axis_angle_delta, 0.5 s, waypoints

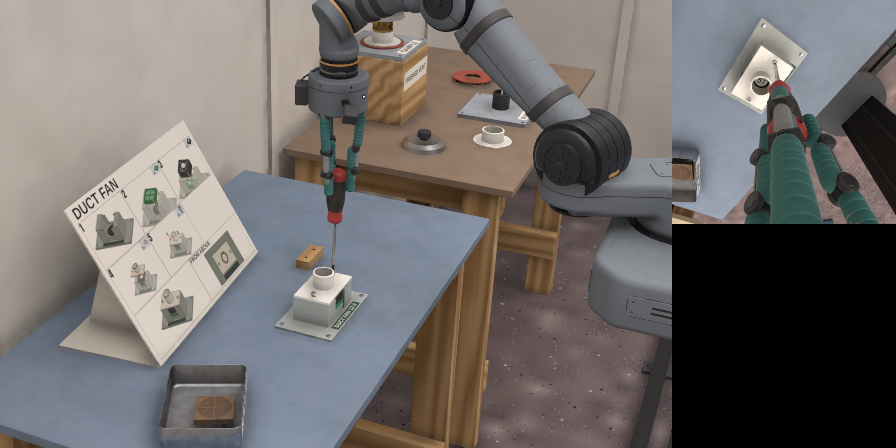R 635 -82 1062, 0 0 -100, -19 -98 0, 31. Base. Camera 2 1384 1792, 35 -82 -45, -91 -40 2

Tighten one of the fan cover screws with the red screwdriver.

position: 0.1 -0.5 0.0; rotation: 0.00 0.00 1.00 66.2; gripper: 0.0
base: 0.0 0.0 0.0
